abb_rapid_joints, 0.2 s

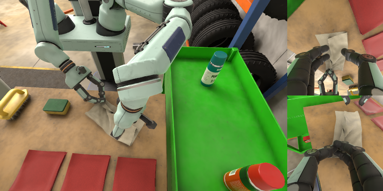R joints -63 67 -40 119 115 55 -69, 515 199 830, 30 64 -70, 91 -42 1, 0, tips 0 -3 173, 15 4 177, -15 3 176. L joints 47 71 79 72 146 -117 35, 655 345 878, -12 -21 -97, 88 -47 -1, 35, tips 0 30 177, 15 -28 178, -15 -28 178. Torso joints 490. Camera 872 433 1345, -60 -6 -80, -8 100 -2
T_ROB_R: MoveAbsJ [-62.9,66.6,-40.3,119.3,115.2,54.7,-69.0], vmax, fine, tool0;
T_ROB_R: g_MoveTo 0.0;
T_ROB_R: Set_thumb [0.0,-3.4,173.4];
T_ROB_R: Set_index [15.2,3.8,176.8];
T_ROB_R: Set_middle [-15.2,3.4,176.3];
T_ROB_L: MoveAbsJ [46.9,71.1,78.7,72.3,146.1,-116.6,34.8], vmax, fine, tool0;
T_ROB_L: g_MoveTo 35.0;
T_ROB_L: Set_thumb [0.0,29.6,176.8];
T_ROB_L: Set_index [15.2,-27.6,178.0];
T_ROB_L: Set_middle [-15.2,-28.1,178.0];
Set_torso [490.2];

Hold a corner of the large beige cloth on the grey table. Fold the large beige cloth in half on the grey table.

T_ROB_R: MoveAbsJ [-62.7,67.0,-40.1,119.2,115.1,54.7,-69.0], vmax, fine, tool0;
T_ROB_R: Set_thumb [0.0,17.0,160.7];
T_ROB_R: Set_index [15.2,-15.0,167.2];
T_ROB_R: Set_middle [-15.2,-15.0,167.3];
T_ROB_L: MoveAbsJ [46.7,71.2,78.6,72.1,146.1,-116.7,34.7], vmax, fine, tool0;
T_ROB_L: g_MoveTo 35.3;
T_ROB_L: Set_thumb [0.0,29.8,176.8];
T_ROB_L: Set_index [15.2,-27.0,178.1];
T_ROB_L: Set_middle [-15.2,-28.6,178.4];
